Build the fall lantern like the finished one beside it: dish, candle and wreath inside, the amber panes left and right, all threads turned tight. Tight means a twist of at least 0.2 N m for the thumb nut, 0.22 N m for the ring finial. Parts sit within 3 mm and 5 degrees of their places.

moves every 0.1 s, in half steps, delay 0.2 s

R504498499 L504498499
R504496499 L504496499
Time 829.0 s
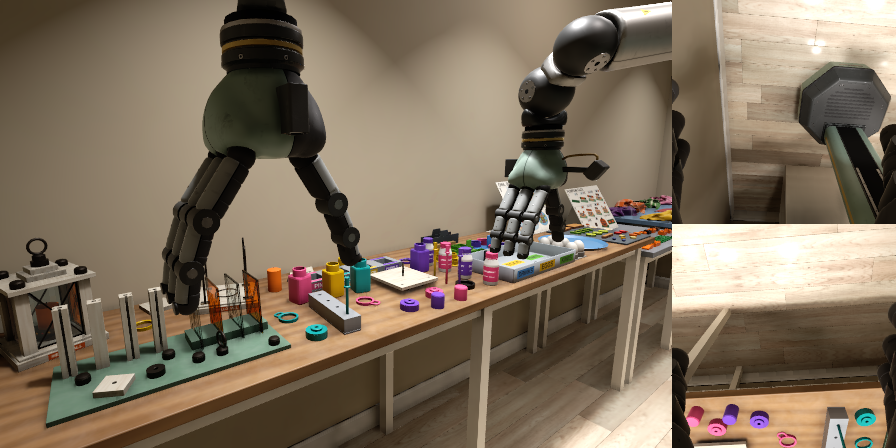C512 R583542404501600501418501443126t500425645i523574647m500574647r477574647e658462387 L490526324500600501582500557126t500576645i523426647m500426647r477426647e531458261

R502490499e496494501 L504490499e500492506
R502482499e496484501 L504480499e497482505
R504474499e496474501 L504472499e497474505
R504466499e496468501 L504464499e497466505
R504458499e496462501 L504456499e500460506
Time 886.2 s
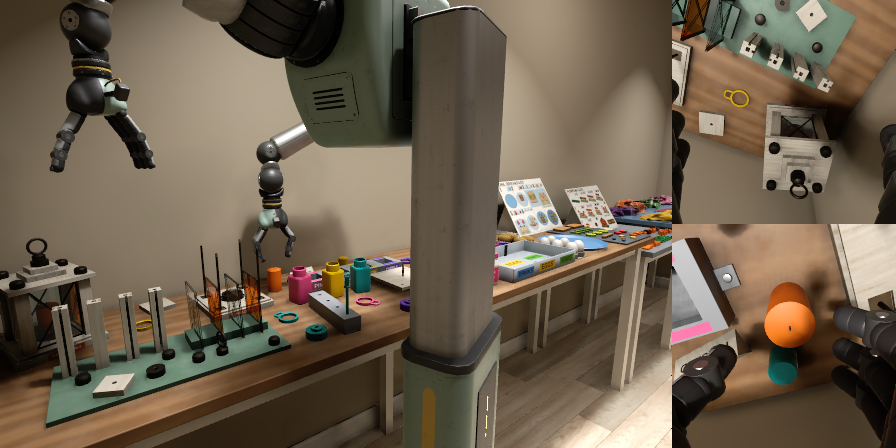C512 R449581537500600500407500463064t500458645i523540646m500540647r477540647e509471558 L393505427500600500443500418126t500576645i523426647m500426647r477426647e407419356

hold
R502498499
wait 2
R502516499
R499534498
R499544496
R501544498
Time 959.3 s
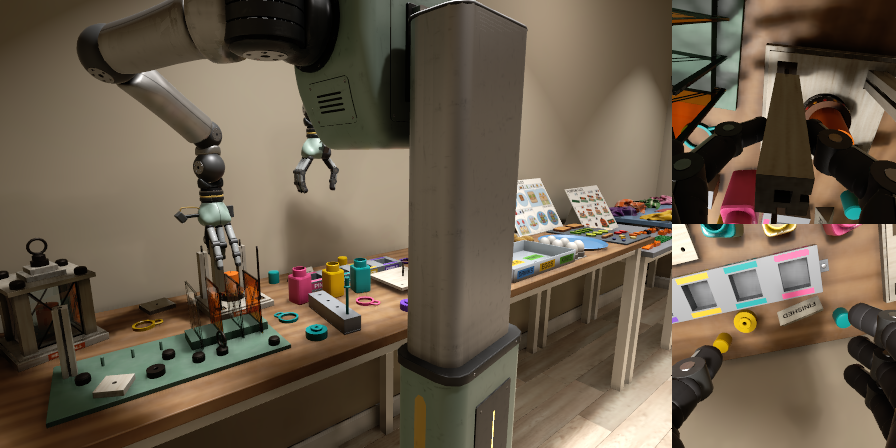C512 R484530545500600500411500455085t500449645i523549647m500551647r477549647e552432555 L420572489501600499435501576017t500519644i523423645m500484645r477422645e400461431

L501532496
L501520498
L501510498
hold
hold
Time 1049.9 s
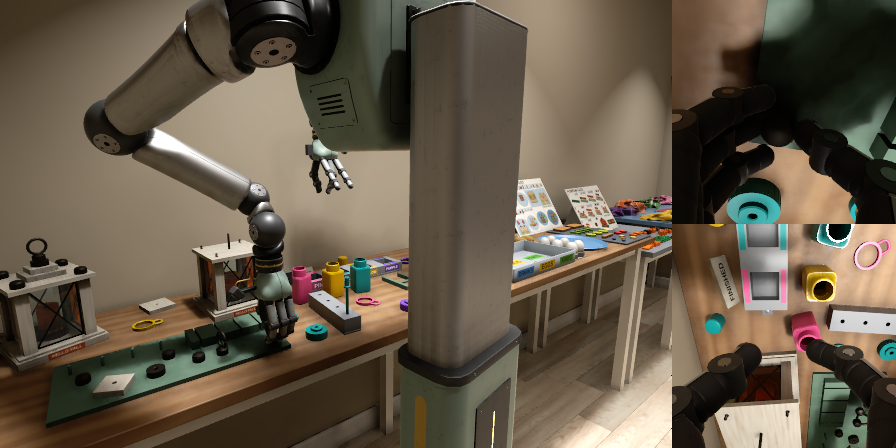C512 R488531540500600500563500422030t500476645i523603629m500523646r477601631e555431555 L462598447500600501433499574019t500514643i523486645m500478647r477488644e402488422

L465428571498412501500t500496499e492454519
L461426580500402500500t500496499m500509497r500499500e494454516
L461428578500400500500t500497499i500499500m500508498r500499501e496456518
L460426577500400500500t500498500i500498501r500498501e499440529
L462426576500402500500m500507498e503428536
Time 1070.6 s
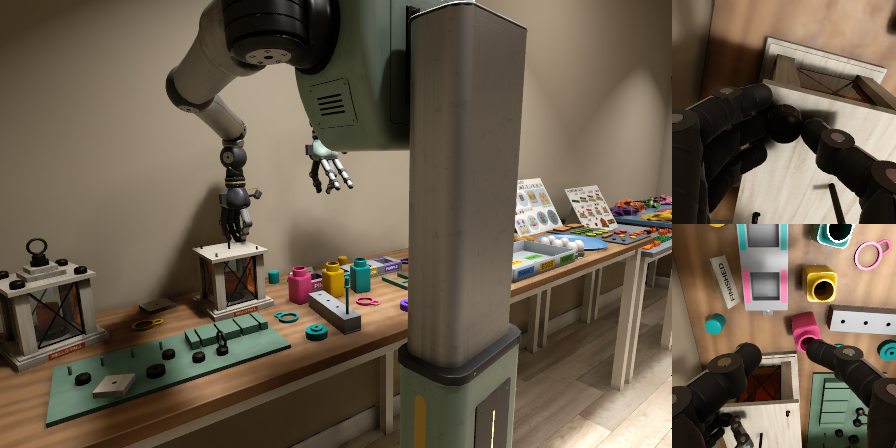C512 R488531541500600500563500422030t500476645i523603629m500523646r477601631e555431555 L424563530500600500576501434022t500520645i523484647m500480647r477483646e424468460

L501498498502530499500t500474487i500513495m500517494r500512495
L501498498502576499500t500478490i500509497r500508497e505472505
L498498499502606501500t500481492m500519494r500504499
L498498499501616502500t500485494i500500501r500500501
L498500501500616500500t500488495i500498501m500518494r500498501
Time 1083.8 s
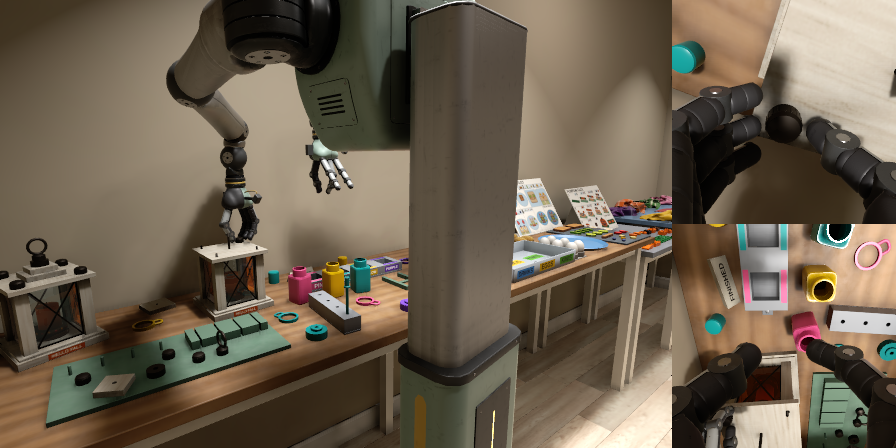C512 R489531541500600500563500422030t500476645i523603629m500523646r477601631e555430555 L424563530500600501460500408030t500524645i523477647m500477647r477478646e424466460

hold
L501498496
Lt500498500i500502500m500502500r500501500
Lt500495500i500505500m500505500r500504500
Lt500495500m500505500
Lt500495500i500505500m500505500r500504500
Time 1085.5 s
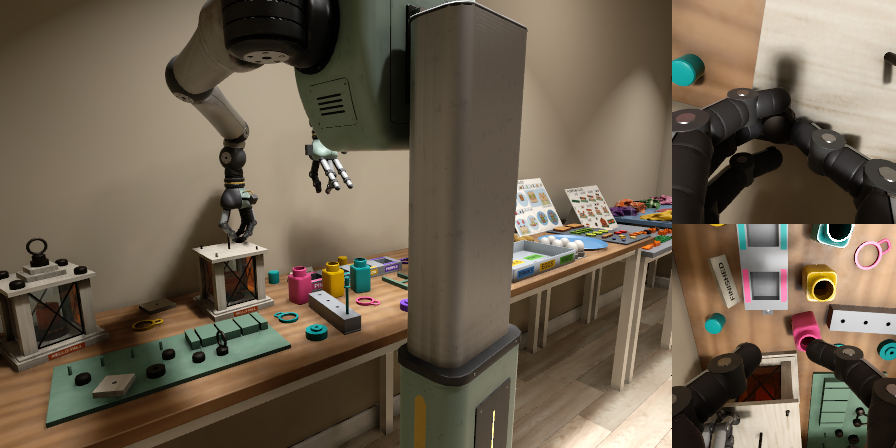C512 R488531541500600500563500422030t500476645i523603629m500523646r477601631e555431555 L423563530499600500418500442017t500514643i523494643m500479647r477493643e425462461

L504500499500612500500t500492497m500512496r500497501
L504500499500612500500t500493498i500497501r500497501e511492512
L506500498500614500500t500494498r500497501e508502506
L505500497500614500500t500495498i500498501m500513496e503508505
L505500497500612500500t500498499i500496501m500510497r500496501
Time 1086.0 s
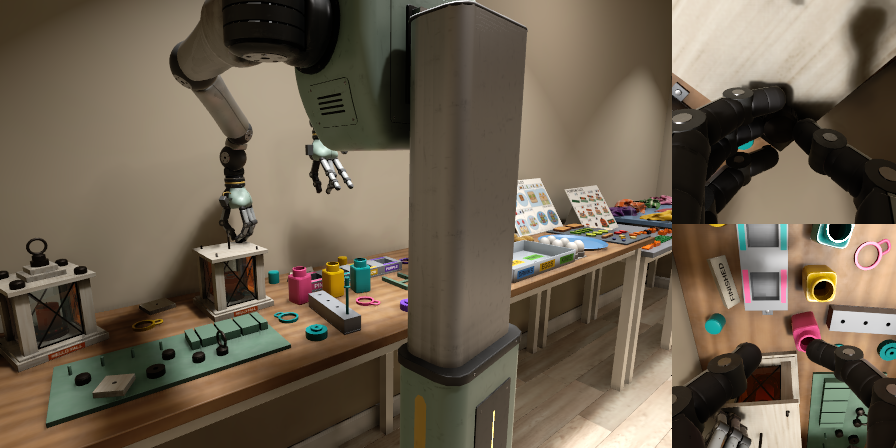C512 R489531541500600500563500422030t500476645i523603629m500523646r477601631e555431555 L423563530499600501409499541018t500515644i523491644m500480647r477489644e426456462

L503502497500612500500t500499500i500496502m500509498e506508507
L503502497500612500500t500498500r500497501
L501502496499612498500m500508498e504506507
L503500495500612500500e502510501
L503502497500612500500t500496499e503510505
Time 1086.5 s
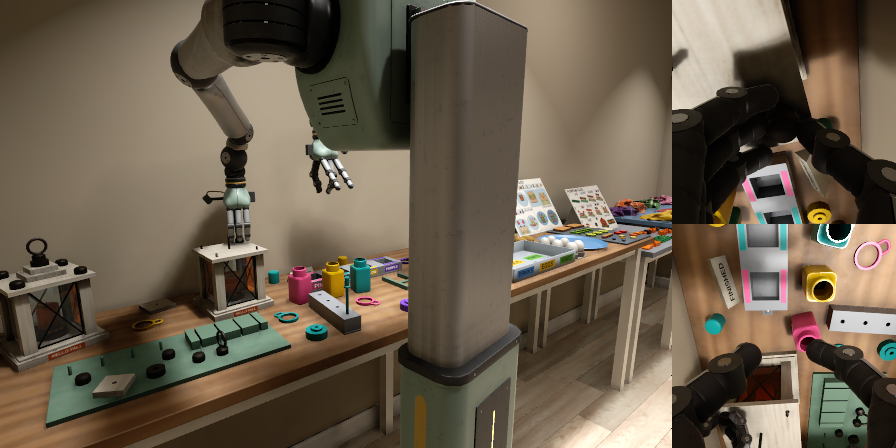C512 R489531540500600500563500422030t500476645i523603629m500523646r477601631e555430555 L424563530499600501488499599019t500518645i523487646m500481647r477486645e427455463

L501502496500612500500e505504505
L501500496500610500500e505506503
L501500496500612500500i500501499m500509497e505506503
L501502496500612500500t500495498r500501500
L501500496500612500500e510490508
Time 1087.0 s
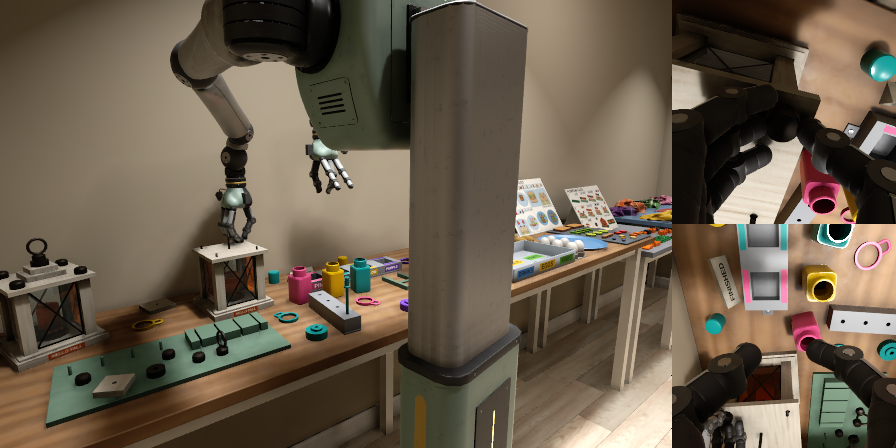C512 R489531540500600500563500422030t500476645i523603629m500523646r477601631e555431555 L424563530499600501580500560019t500518645i523487646m500481647r477485646e426456462

L501500496500604500500
L501500498500566500500
Lt500496499m500508498
L501500496500504500500r500499500
hold
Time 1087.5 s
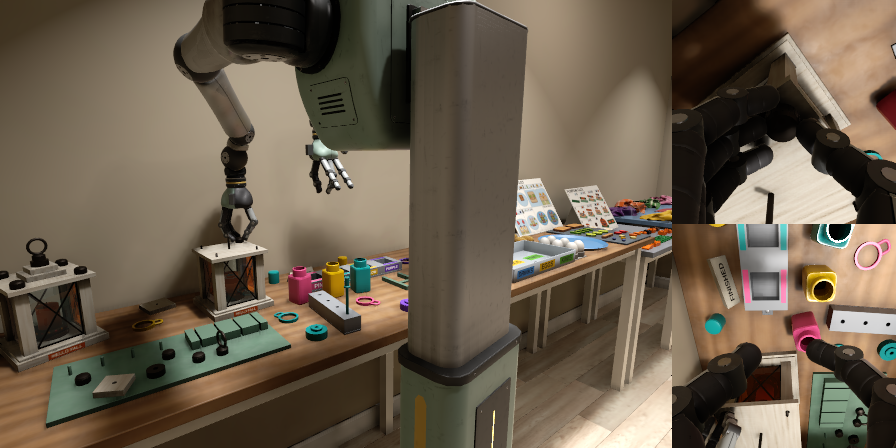C512 R489531541500600500563500422030t500476645i523603629m500523646r477601631e555430555 L424563530499600500600501494018t500517644i523488645m500481647r477486645e428452464

Lt500497499m500506498
Lt500499500m500502500r500501500
Lt500501500m500499500r500501500
Li500499500r500499500
Lt500501500i500498500m500499500
Lt500501500r500498500
Lt500504500i500496500m500497500r500496500
Lt500505500i500496500m500496500r500496500
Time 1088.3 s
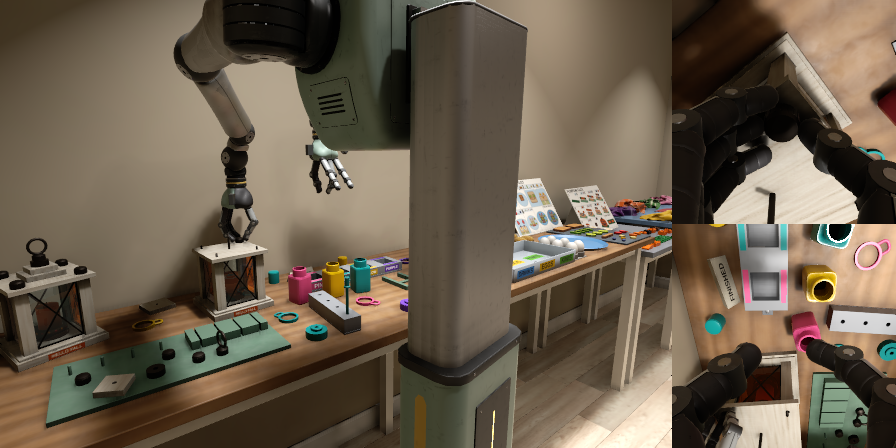C512 R489531541500600500563500422030t500476645i523603629m500523646r477601631e555430555 L424563530499600500600501494023t500519645i523486645m500479647r477485646e428452463

Lm500496499
Li500495501m500499500r500496501
Li500495501m500501500
L501496498m500502500r500497501
L501492498502494499500i500497501
L501492498502456499500
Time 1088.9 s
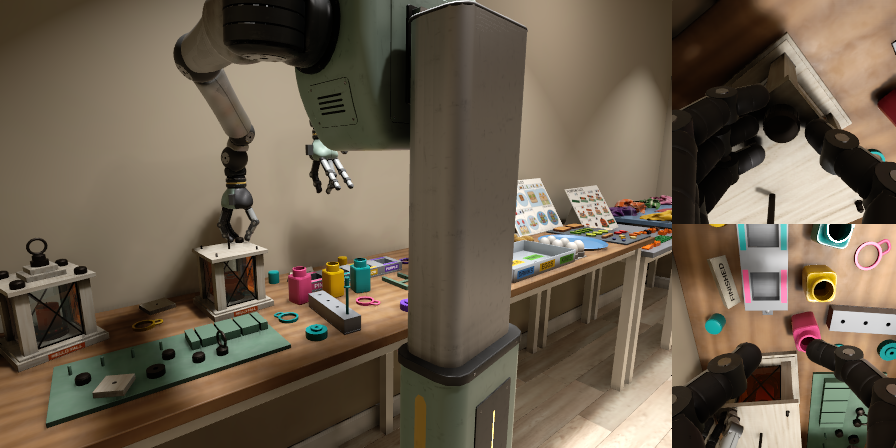C512 R489531541500600500563500422030t500476645i523603629m500523646r477601631e555430555 L424563530499600500600501494030t500524645i523480646m500476647r477480646e428452463

L499496496500416500500r500499500
L499500498500398500500
L499500498500396500500
L499498496500396500500
L499498496500396500500
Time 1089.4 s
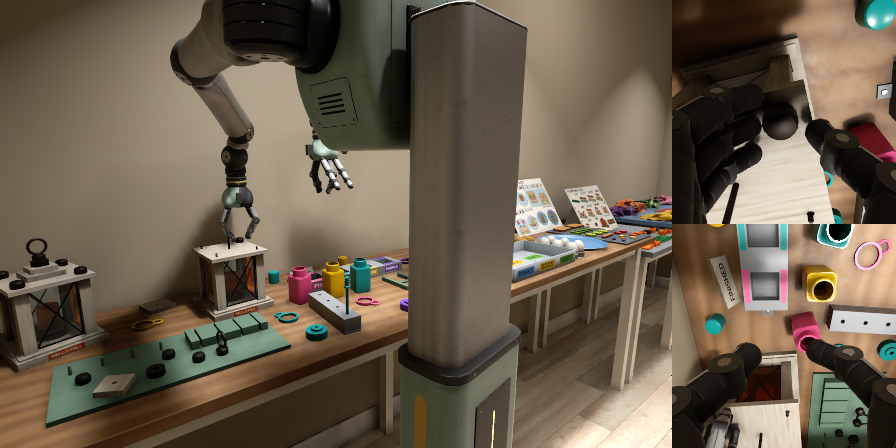C512 R488531541500600500563500422030t500476645i523603629m500523646r477601631e555430555 L424562531499600501585500552029t500524645i523478647m500477647r477478647e426457462

L497498497500394500500
L495498497500396500500
L497500495500394500500
L496500493500394500500
L496498491500396500500e499510498
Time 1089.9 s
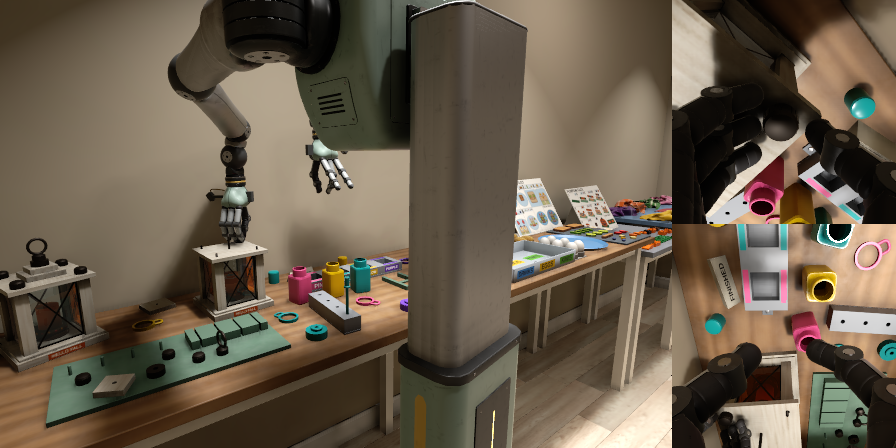C512 R489531541500600500563500422030t500476645i523603629m500523646r477601631e555430555 L423562531500600501505499600029t500524645i523478647m500477647r477478647e425464461

L497498488500396500500e498498494
L496498486500396500500e497498495
L498502486500402500500e497504497
L501506489500440500500e501506498
L500506494500476500500
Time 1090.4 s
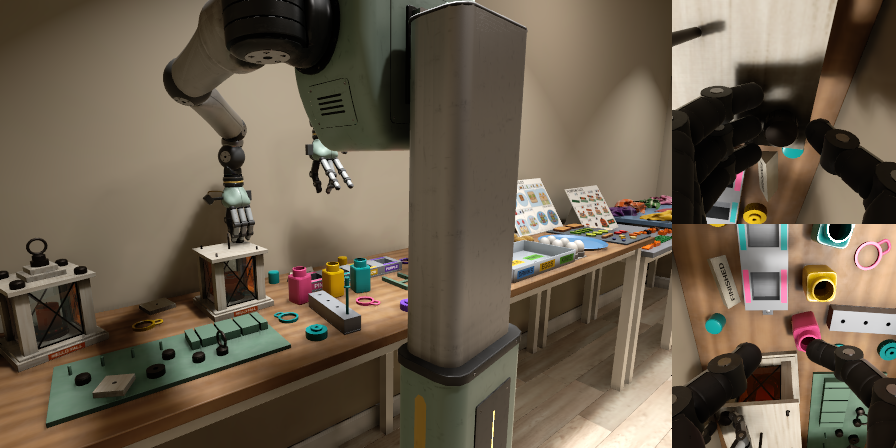C512 R489531541500600500563500422030t500476645i523603629m500523646r477601631e555431555 L422562529500600501420499560029t500524645i523478647m500477647r477478647e422465459

hold
hold
L501498498
hold
hold
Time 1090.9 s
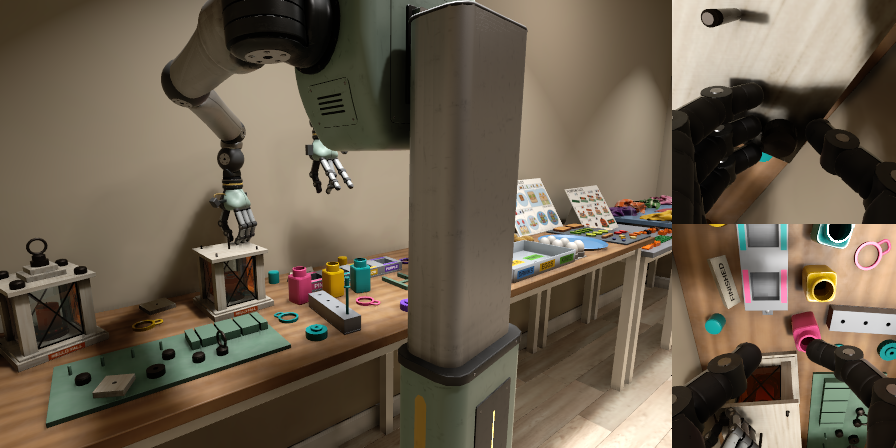C512 R488531541500600500563500422030t500476645i523603629m500523646r477601631e555431555 L422564528500600500410500544029t500524645i523478647m500477647r477478647e422466459

L501500496
hold
hold
L501498496
L501496496t500501500
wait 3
L500496494
hold
hold
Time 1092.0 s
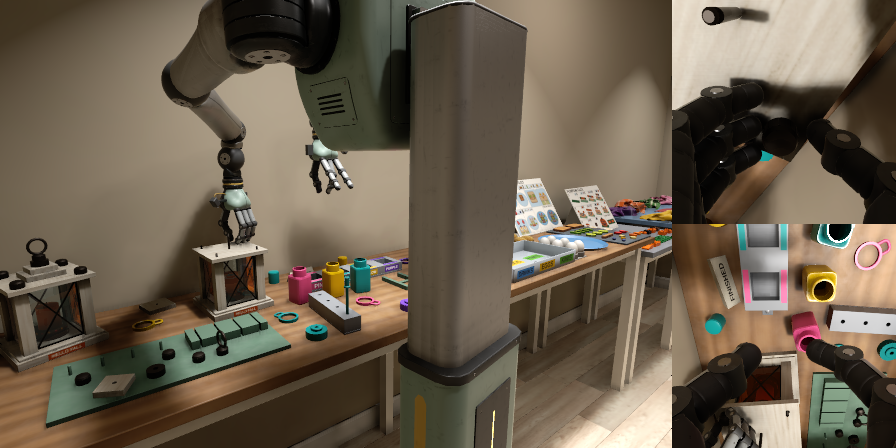C512 R489531541500600500563500422030t500476645i523603629m500523646r477601631e555430555 L422564528500600500411500545030t500525645i523478647m500477647r477478647e422465459

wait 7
Lt500497500i500504500m500503500r500503500
Lt500495500i500505500m500505500r500505500
Li500505500
Lt500495500i500505500m500505500r500505500
Lt500495500i500505500m500505500r500505500
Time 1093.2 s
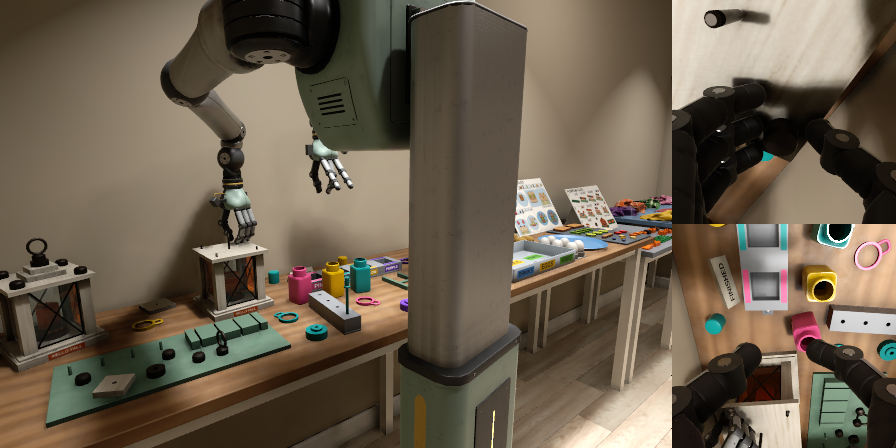C512 R488531541500600500563500422030t500476645i523603629m500523646r477601631e555430555 L422563528500600500411500545024t500522645i523481647m500480647r477481647e422465458

L499500496t500495500i500505500m500502500r500505500
Lt500495500i500505500m500500499r500505500
Lt500501500i500505500m500499500r500500499
Lt500501500i500505500
Li500505500r500500499
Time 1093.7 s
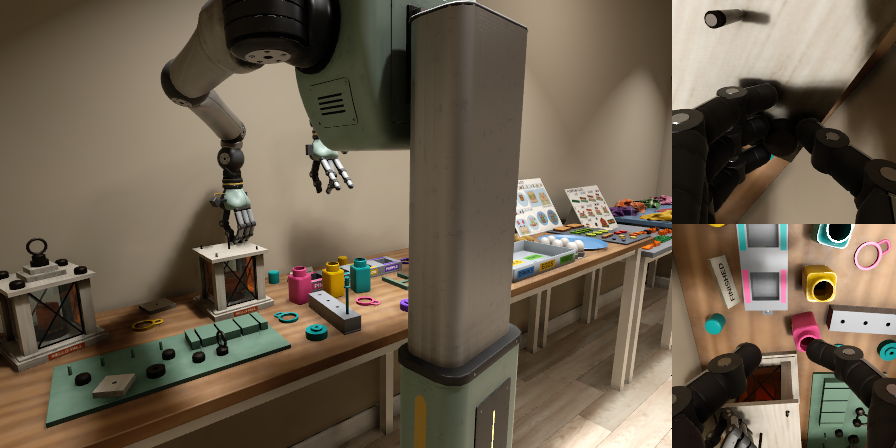C512 R489531541500600500563500422030t500476645i523603629m500523646r477601631e555430555 L422563528500600500411500545017t500517645i523488647m500482647r477485647e422465459

Li500506500
L501498496t500495498i500502499m500504499r500502499
Lt500486494i500506497m500509497r500507498
Lt500478490i500509495m500513496r500512496
Lt500479489i500509495m500513495
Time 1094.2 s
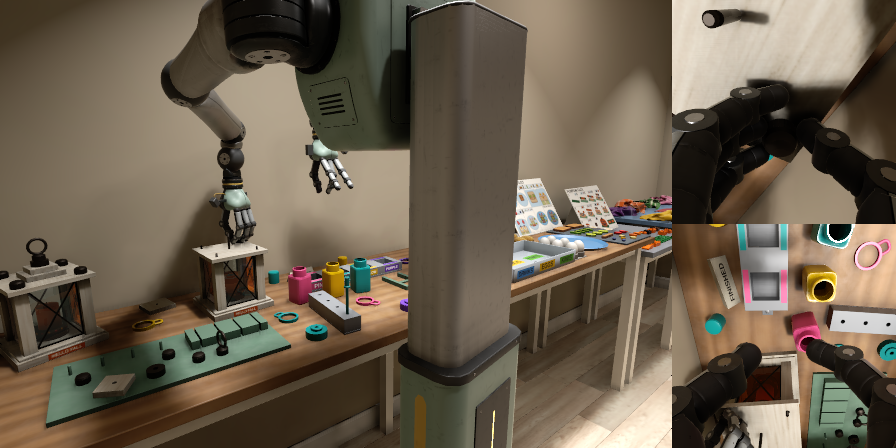C512 R489531541500600500563500422030t500476645i523603629m500523646r477601631e555431555 L422564528500600500411500545017t500517645i523494646m500482647r477484646e422465459

Lt500481491m500513495r500513495
Lt500480490i500504498m500515494r500515494
Lt500478489i500503499m500516494r500517494
Lt500479490
Lt500479489r500517493
Lt500477487i500502499m500518493r500519492
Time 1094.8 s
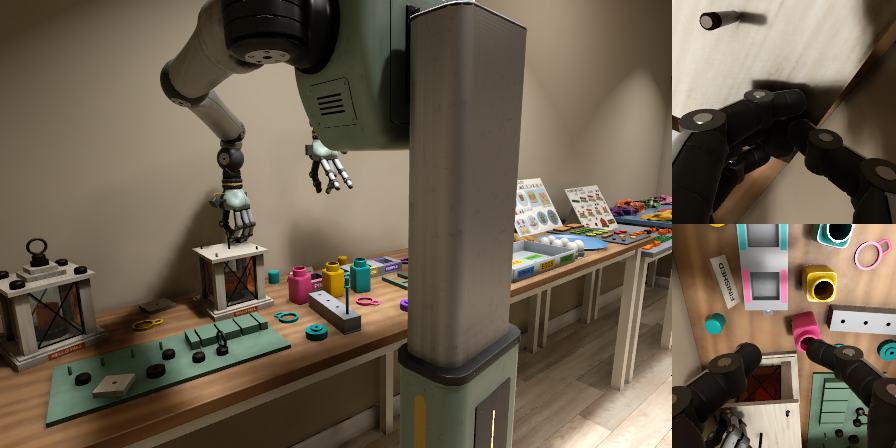C512 R488531541500600500563500422030t500476645i523603629m500523646r477601631e555430555 L422563528499600501411499545010t500511643i523505641m500483647r477484647e422465458

Lt500476486i500503498m500519492r500520491
Lt500475486m500520492r500521491
L503500497502508499500
L502502499502524499500
L502504499500534500500t500477487i500501500r500522490
L502504499500536500500
L502504499500538500500
L502504499499538498500
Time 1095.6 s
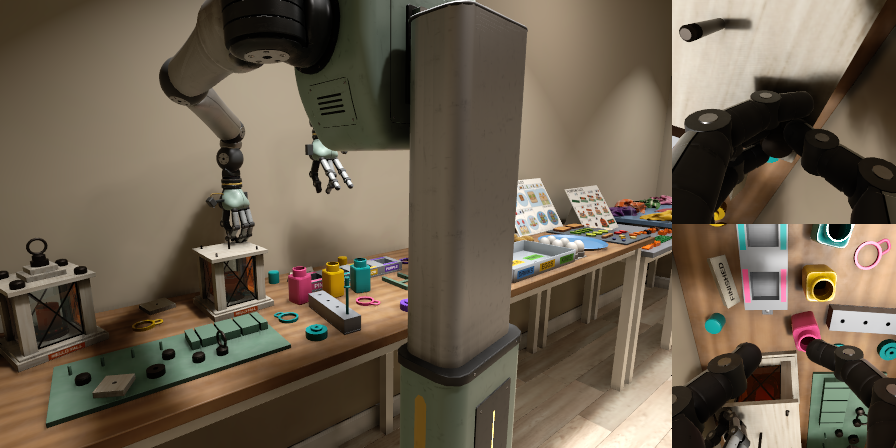C512 R488531540500600500563500422030t500476645i523603629m500523646r477601631e555430555 L421563528499600501419498559008t500509642i523508639m500483647r477484647e422464459

L504502499499538498500t500479488
L504504499500538500500
L504504499500530500500
L505502497500516500500
hold
